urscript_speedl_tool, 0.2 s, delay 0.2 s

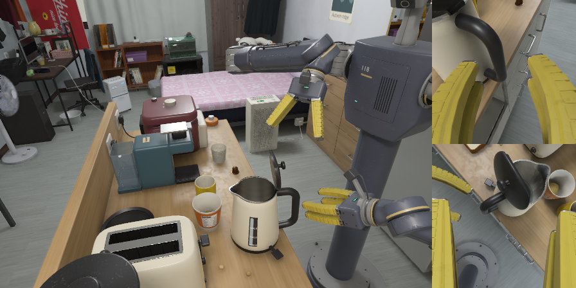R 199 378 665, -36 80 -48, -82 -2 58, 110. L 258 559 576, -55 46 70, 78 -3 63, 56. Camera 723, -2 52 86, 100 5 0

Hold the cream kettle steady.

speedl(in_tool([0.007, -0.013, 0.010, -0.03, 0.00, 0.06]), a=5) # right
rq_move(0) # right
speedl(in_tool([-0.020, -0.009, 0.012, -0.05, -0.01, 0.04]), a=5) # left
rq_move(127) # left
